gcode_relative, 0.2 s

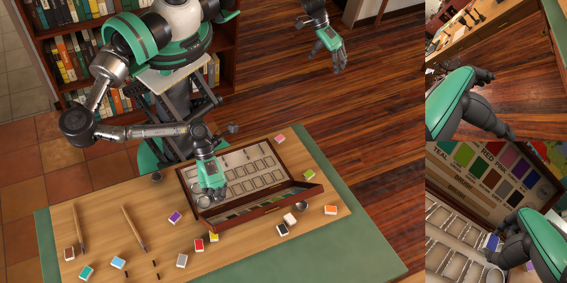R 500 -282 56, 0 -1 -100, 92 -40 0, 17, tips 15 25 124, 15 69 125, 6 45 63, -10 42 56, -22 42 51. L 448 342 149, 1 0 -100, -100 -1 -1, 96, tips 15 12 123, 21 -106 124, 4 -106 125, -13 -107 122, -28 -104 102. Base. Camera 903 -722 1075, -42 44 -79, 72 69 0

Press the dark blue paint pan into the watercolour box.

T1 G91 G1 X1.1 Y0.0 Z-6.4 A0.0 B0.0 C0.0 S1.4
